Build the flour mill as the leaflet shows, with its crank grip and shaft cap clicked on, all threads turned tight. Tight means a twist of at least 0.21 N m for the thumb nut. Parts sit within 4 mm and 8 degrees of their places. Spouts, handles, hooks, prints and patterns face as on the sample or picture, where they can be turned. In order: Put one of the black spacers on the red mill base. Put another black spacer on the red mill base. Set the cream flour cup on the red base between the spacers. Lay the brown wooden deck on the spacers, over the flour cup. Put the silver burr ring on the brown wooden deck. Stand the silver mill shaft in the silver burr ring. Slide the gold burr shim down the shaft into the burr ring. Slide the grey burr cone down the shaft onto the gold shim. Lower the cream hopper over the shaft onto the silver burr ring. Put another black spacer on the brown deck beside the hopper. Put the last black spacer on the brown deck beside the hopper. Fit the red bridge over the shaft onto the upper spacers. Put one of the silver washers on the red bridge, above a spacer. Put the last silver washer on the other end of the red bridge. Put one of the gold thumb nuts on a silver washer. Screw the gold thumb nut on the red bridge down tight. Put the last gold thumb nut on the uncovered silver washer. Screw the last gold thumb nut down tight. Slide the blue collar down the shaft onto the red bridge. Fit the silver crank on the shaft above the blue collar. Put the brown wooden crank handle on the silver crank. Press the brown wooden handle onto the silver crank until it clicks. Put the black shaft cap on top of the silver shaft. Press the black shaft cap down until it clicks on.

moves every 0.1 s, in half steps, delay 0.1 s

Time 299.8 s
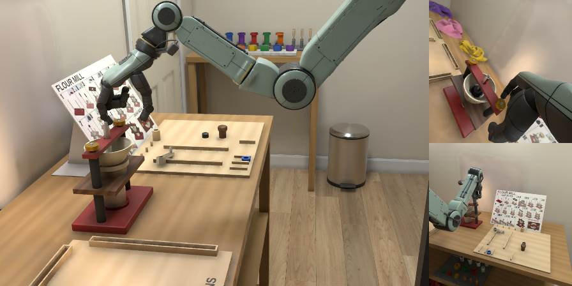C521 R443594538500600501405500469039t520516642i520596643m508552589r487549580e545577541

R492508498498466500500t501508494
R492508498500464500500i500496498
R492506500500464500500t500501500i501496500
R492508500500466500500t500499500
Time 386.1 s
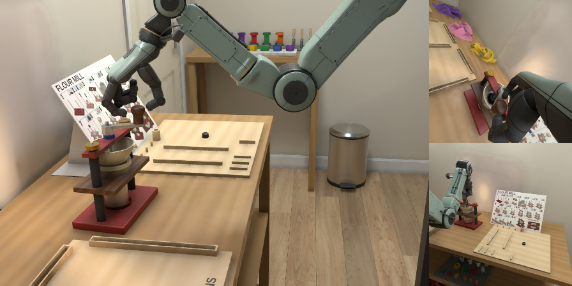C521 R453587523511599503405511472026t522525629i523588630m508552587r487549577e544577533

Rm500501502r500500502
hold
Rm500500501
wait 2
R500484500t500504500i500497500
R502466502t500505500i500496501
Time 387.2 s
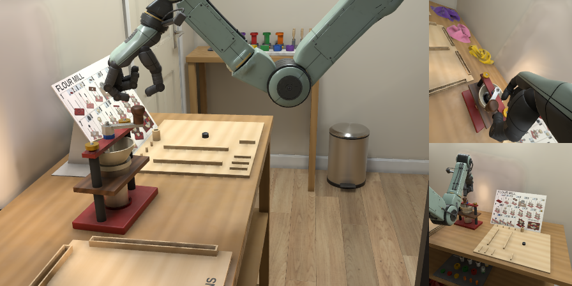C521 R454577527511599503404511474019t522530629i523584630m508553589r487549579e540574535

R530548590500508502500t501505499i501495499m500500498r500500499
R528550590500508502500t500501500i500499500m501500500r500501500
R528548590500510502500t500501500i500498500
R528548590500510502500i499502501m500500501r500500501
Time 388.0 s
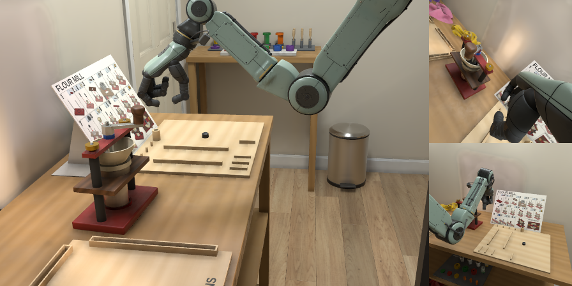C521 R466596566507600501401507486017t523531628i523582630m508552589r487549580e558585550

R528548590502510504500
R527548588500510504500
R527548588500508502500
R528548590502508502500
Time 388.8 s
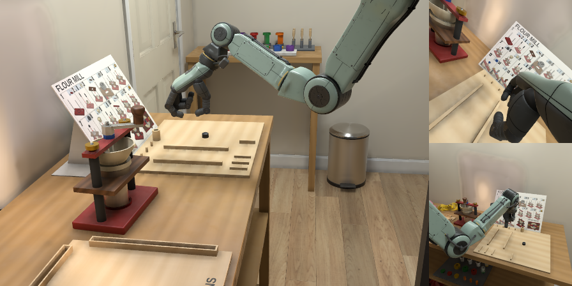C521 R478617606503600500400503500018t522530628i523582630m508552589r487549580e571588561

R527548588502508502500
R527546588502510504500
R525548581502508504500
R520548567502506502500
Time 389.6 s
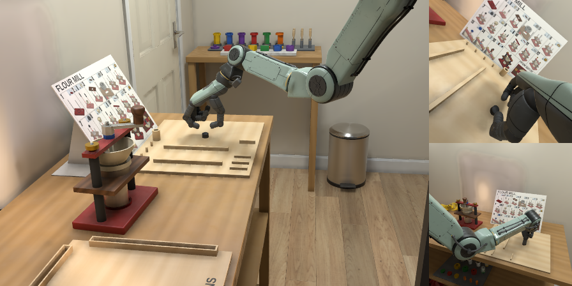C521 R488638635500600500400500509018t522530628i523582630m508552589r487549580e574585572

hold
hold
hold
hold
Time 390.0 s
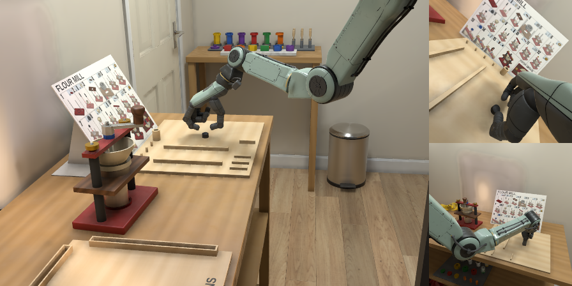C521 R488638635500600500400500509018t522530628i523582630m508552589r487549580e574585572

hold
hold
R500512500
R500526498
R500530498
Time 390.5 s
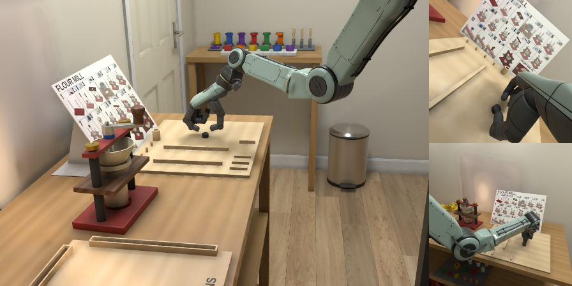C521 R487640635500600500400500509018t522530628i523582630m508552589r487549580e574585572

R500524500
R500514500
hold
hold
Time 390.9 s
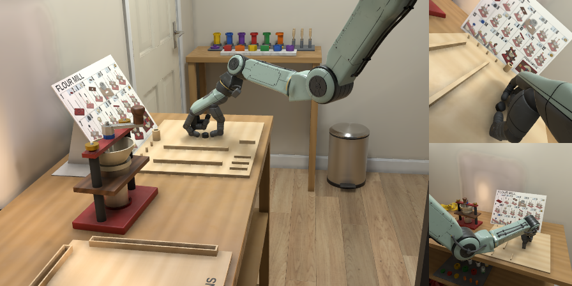C521 R487644635500600500400500509018t522530628i523582630m508552589r487549580e574585572

hold
Rt500503500i500497500
Rt500505500i500495500
hold
Ri501495500
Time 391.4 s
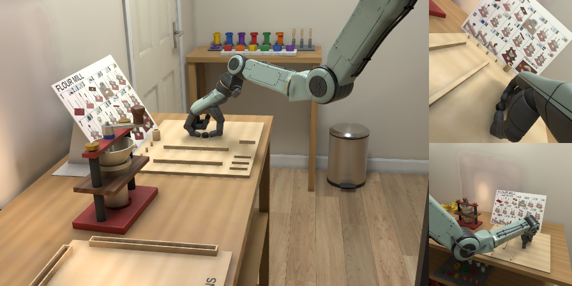C521 R487644635500600500400500509013t523534628i523579630m508552589r487549580e574585572

Ri501495500
Rt500501500i501495500
Rt500502500i500495500
Rt500501499i500499499r500500499
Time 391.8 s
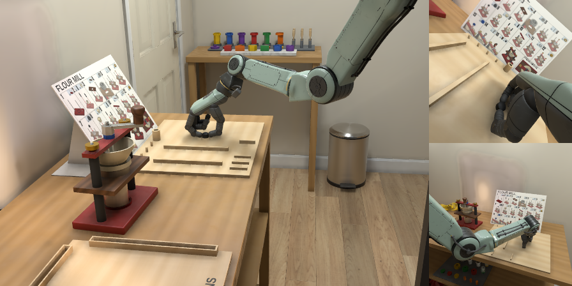C521 R487644635500600500400500509009t522535629i524574631m508552589r487549580e574585572

Rt500505498i500496498m500500497r500500497
Rt501509496i502493495m500500496r500500496
Ri502492496m500500496r500500496
Rt501510497i502490496m500500496r500500497
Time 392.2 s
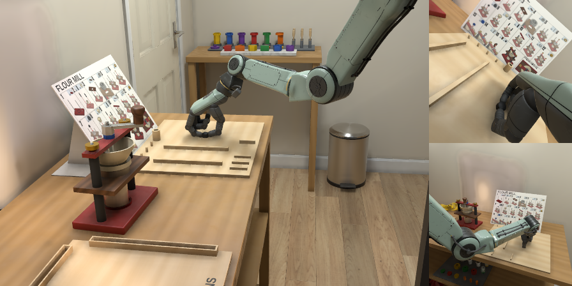C521 R487644635500600500400500509007t522537628i524573630m508553586r487549576e574585572

Rt501509497m500500496r500500497
Rm500500496r500500497
Rm500500496r500501497
R500490500m500500496r500501497
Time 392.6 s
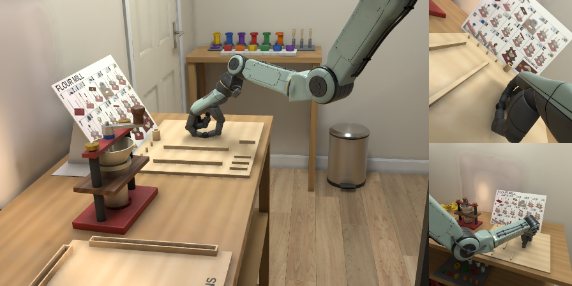C521 R487644635500600500400500509006t523537628i525572630m508553581r487549572e574585572

R500474500
R498452492m500501497r500501497
R491428477498502500500
R481422453498504500500
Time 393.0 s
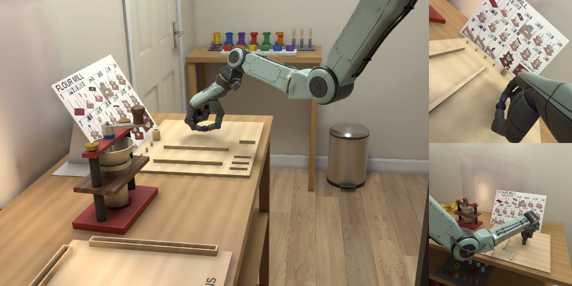C521 R487636634500600501400500510006t523537628i525572630m508553577r487550569e574585572

R470432430500506500500r500501499
R463444414500508500500
R460448410500508498500
R463450412500506498500
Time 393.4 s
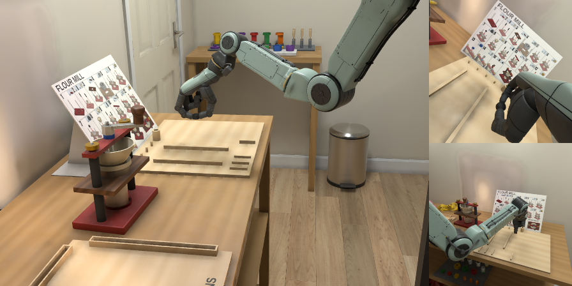C521 R480622618500600501401500515007t523537628i525572630m508554576r487551568e573588564

R463450412498506500500
R463450412498506500500
R463448412500506500500
R463448412500508500500
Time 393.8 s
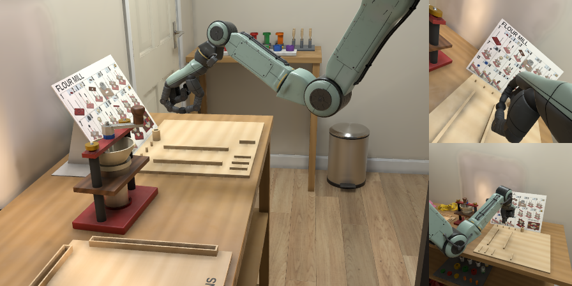C521 R472610599500600501402500520007t523537628i525572630m508554576r487551568e570589557

R460450410498508500500
R461450412498506500500
R463450412500506500500
R463448412500506500500
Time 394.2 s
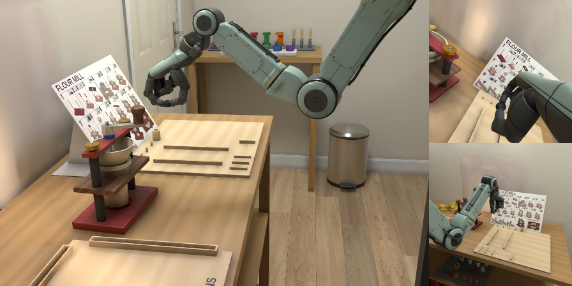C521 R463599579500600501403500526007t523537628i525572630m508554576r487551568e563587550

R463448412498506500500
R463448412498506500500
R463450412500506498500
R463450412500508498500
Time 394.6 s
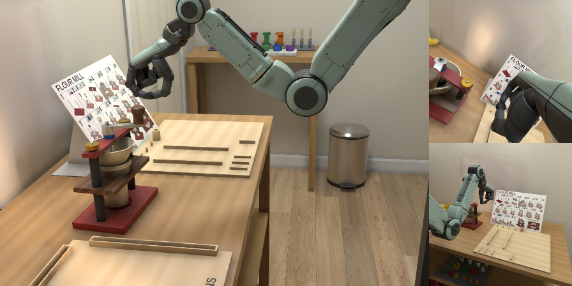C521 R455588559500600500405500531007t523537628i525572630m508554576r487551568e554583543

R462448410500508500500
R462448410500506502500
R463450412500506500500
R463456414500506500500
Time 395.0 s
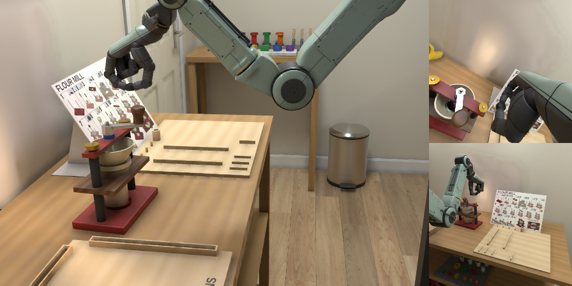C521 R446576539500600501407500536007t523537628i525572630m508554576r487551568e543576534

R465468416500506500500
R470494428498506500500
R476526443498504502500
R484546463500502502500
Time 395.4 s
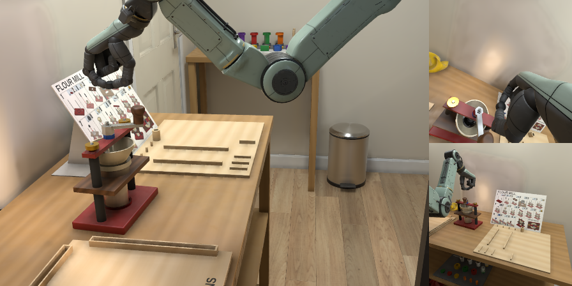C521 R439572522501600500409501541007t523537628i525572630m508554576r487551568e535568523

R493554480500502500500
R498552492
R500546498
R500528500500500502500
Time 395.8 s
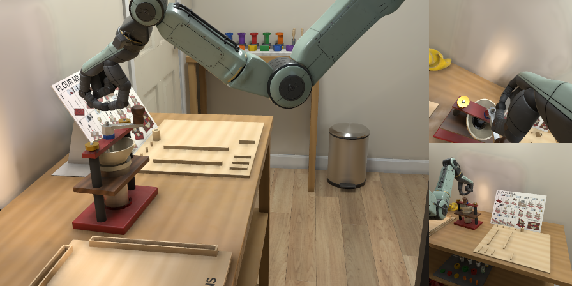C521 R437584518501600500409501542007t523537628i525572630m508554576r487551568e538570521

hold
R502502502
hold
R500500500
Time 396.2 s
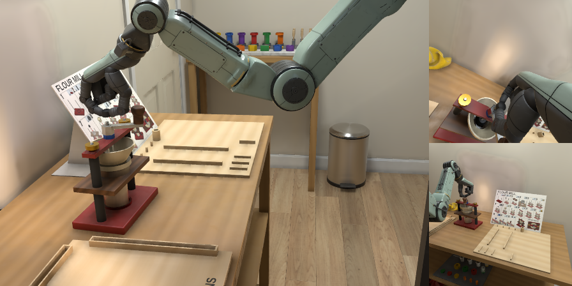C521 R437586518500600501409500542007t523537628i525572630m508554576r487551568e540572521

hold
hold
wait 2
R498510500504500500500
R498518500506500500500
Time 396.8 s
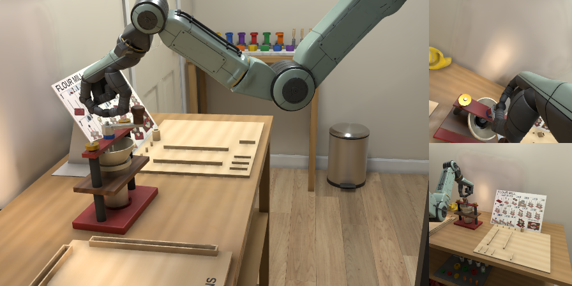C521 R437587518500600501409500542007t523537628i525572630m508554576r487551568e540572521

R500520500506500500500
R500514500
R500510500
R500508500
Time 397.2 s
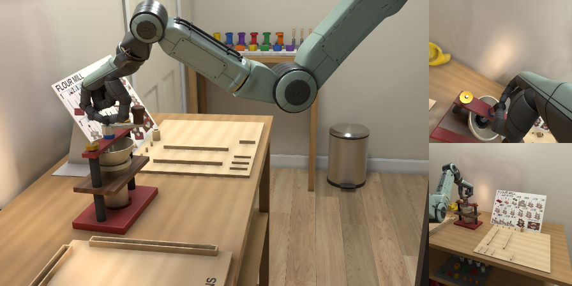C521 R437590518501600504409499542007t523537628i525572630m508554576r487551568e541573520

hold
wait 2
R500502500t501504499i501495498
Rt499500500i500499500
Rt500499500i500501500
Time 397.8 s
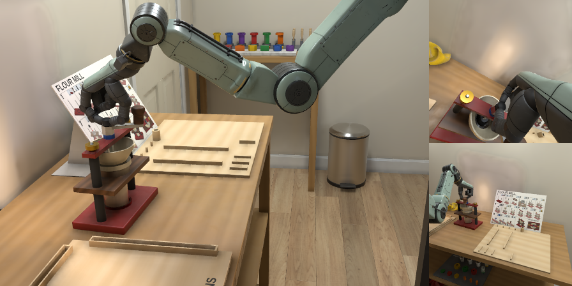C521 R436591518500600504409499542007t523537628i525573630m508554576r487551568e541573520

hold
Rt500499500i500501500
Rt500498500i500501500
Rt500494500i499505499m500500501r500500501
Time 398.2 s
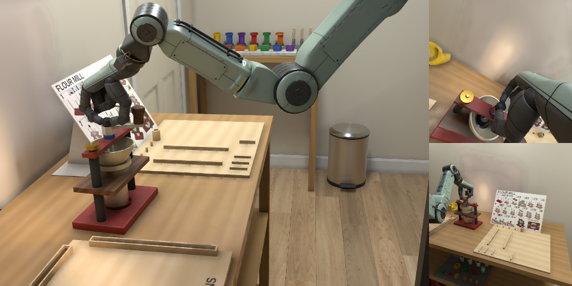C521 R436591518501600504409499542009t522536628i524575631m508554576r487551568e541573520

Rt500492500i498508499m500499506r500498505
Rt500496501i499506500m500500507r500499506
R500498502t500500501m500500507r500499506
R502486502m500500507r500499506
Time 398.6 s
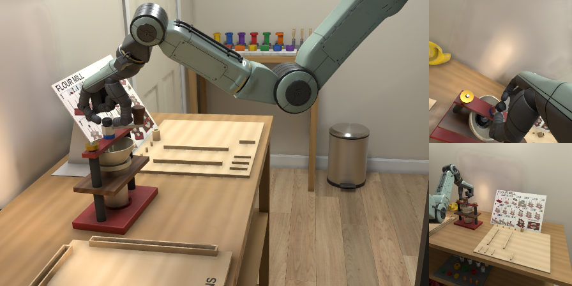C521 R436592518501600504409499542020t522529629i523582630m508553582r487550573e541573520

R502474500m500499506r500499505
R500470500r500499504
R500470500m500500502
R500480500
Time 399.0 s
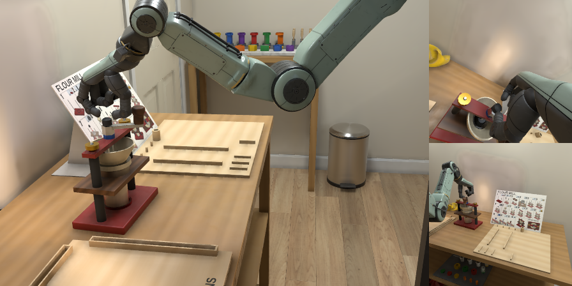C521 R437586518500600504409499542018t522530629i523582630m508552589r487549579e540572520

R500494500
hold
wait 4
R500502500498500500500t500504500i500497500
Rt500505500i500495500
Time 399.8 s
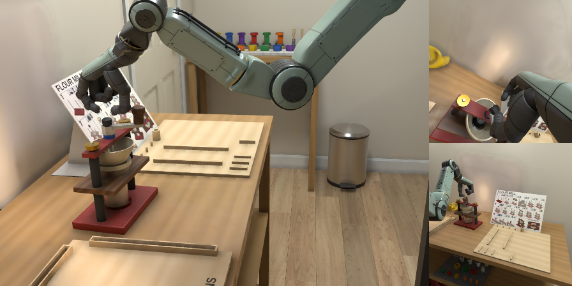C521 R437585518501600504409499542018t522530629i523582630m508553589r487548579e539571520

R500502502i500495500
R500502502498500500500i501495500
R502504502t500502499i501495500
R502504502496500500500i501495500
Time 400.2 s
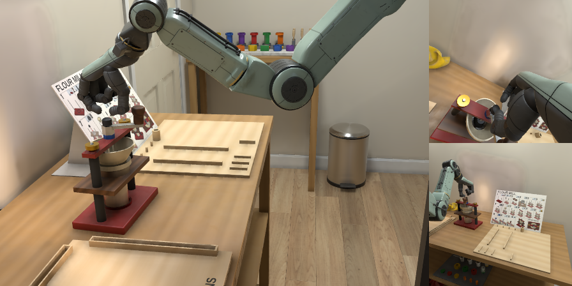C521 R436585518500600503409499542010t522535629i524576630m508553589r487548579e539571520

R500504502t500503500i500495500
Rt500503500i500495500
R500502502498500500500t500503500i500495500
R500502502t500503500i501495500
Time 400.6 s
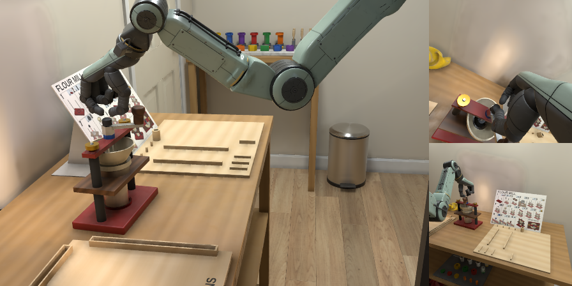C521 R437586518500600501409500542004t522538629i524570631m508553589r487548579e539572521

Rt500504500i501495500
Rt500504500i501496500
Rt500504500i500497500
Rt500504500
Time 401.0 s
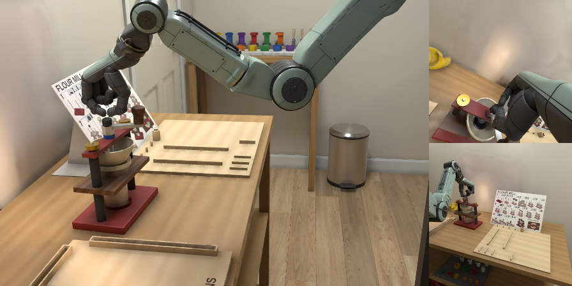C521 R437586519500600500409500542000t522542629i525564631m508553589r487548579e539572522

Rt500504500
R500506500t500505500
R500510500t500505500
R502512500t500502499i500497499m500500499r500500499
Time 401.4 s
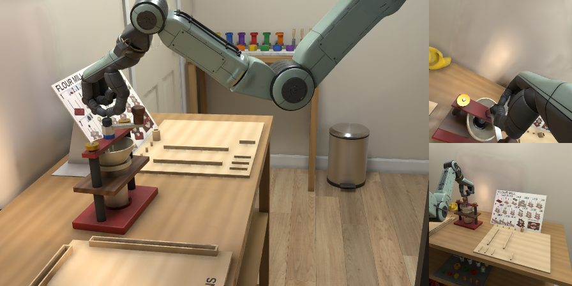C521 R437587519500600500409500542000t522547629i525563631m508553589r487548579e540572522

R502514500m500500496r500500497
R500522500500500500500t501509494i502490494r500500496
R500532500t503518489i504484489m500500496
R500540500t504521487i504481487m500500496r500500497
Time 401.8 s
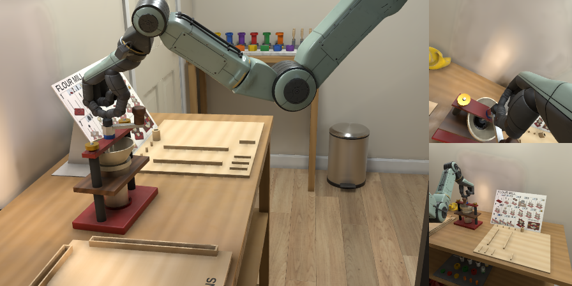C521 R437588519499600500409499542000t522548628i526561629m508553586r487548577e540573522

R500546500i504481488m500500496r500500497
R500552498m500500496r500500497
R500556498m500500496r500501497
R500562498t504521489m500500496r500501497
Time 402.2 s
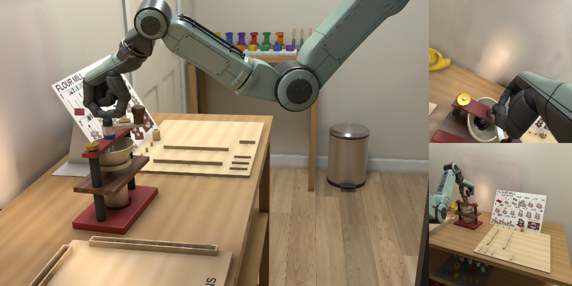C521 R437589519497600499409498542000t522548626i526561628m508553581r487548573e541573522

R500566498m500500497r500501497
Rm500501497r500501497
Rr500501498
Ri504481490r500502499
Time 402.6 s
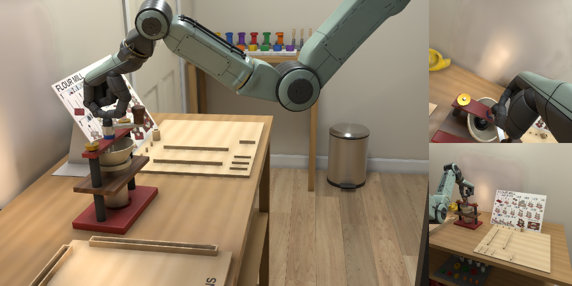C521 R437589519497600499409498542000t522548626i526561627m508553577r487550569e541573522

hold
R500564498r500501499
R500552498
R500536498
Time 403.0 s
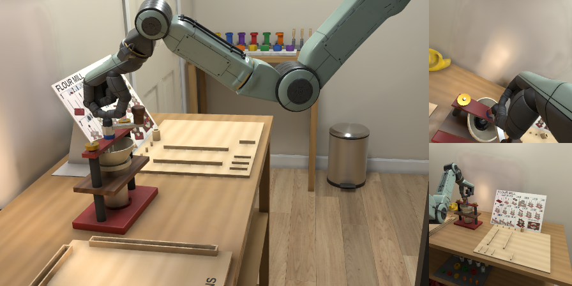C521 R437589519497600499409498542000t522548626i526561627m508554576r487552567e541573522

R500510498
R500484498i504481489
R500470498
R502462500t504519489i504484489
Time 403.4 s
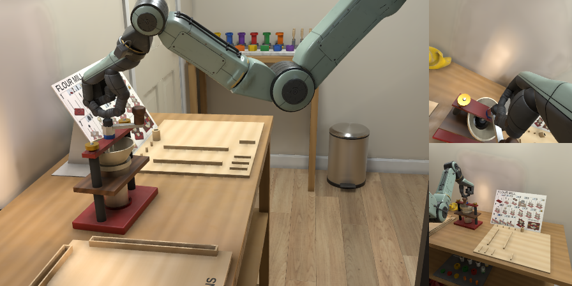C521 R436586518500600500409500542000t522548628i526560630m508554576r487552567e540573522

R504478502t503517490i503486490m500500501r500500501
Rt503518490
R498500502t503518489i503485489m500500502r500499502
R498500500i503485490
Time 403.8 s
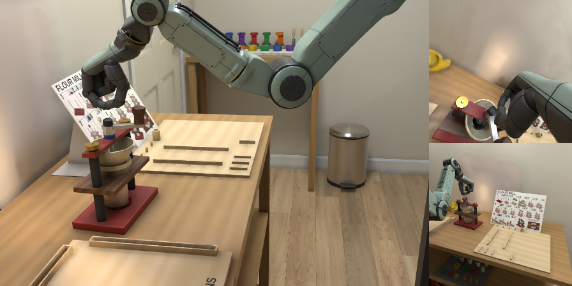C521 R437582519500600500409500542000t522548628i526561630m508554576r487552568e538571521

R500500498t503517490i503486490
Rt503514492i503488492m500501498r500501498
Rt502510493i502492494m500501497r500501497
Rt502507495i502495496m500501497
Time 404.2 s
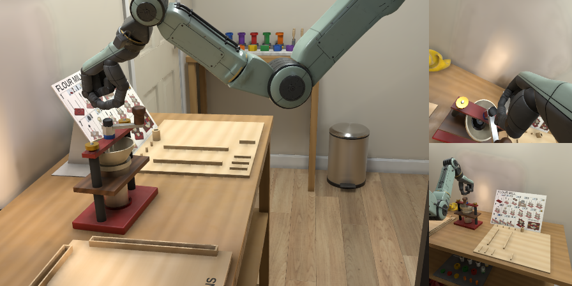C521 R437582518500600500409500542000t522548628i525561630m508554576r487552568e538571521

Rt501504496i501497497m500501497r500501497
Rt501500499i501501500m500501497
Rt500499500i499502501m500499501r500500501
Rt500499500i500502501m500498505r500499504
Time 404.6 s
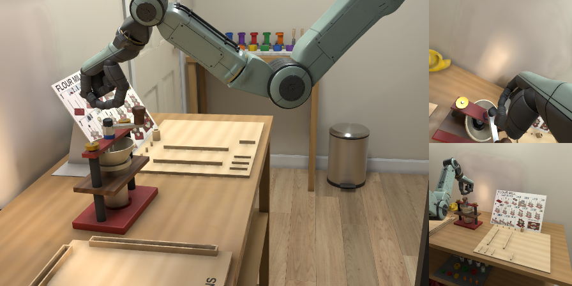C521 R437582518500600500409500542000t522547627i526562629m508556573r487552565e538571521

Rm500498506r500498505
Rt501505497i501495497m500499506r500498505
Rt503514492i503487491
Rt504520488i504482487m499500500r500501500
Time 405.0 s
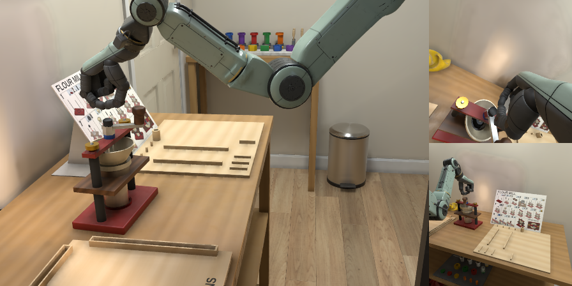C521 R437582518500600500409500542000t522548627i526562629m508553580r487550571e538571521

Rt503515491i504486491m500500497r500501497
Rt503511494i503490494
Rt502507497i502494497m500500497r500501497
Rt501502499i501498499m500500497r500501497
